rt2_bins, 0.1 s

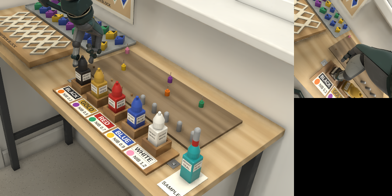R 568 203 83, -25 -9 -96, 90 34 -26, 31, tips 14 11 125, 16 72 125, 6 43 74. Camera 208 -632 606, 46 67 -58, 84 -53 6

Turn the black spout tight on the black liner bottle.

0 133 124 128 129 128 126 198 129 129 128 128 128 128 128 128 128
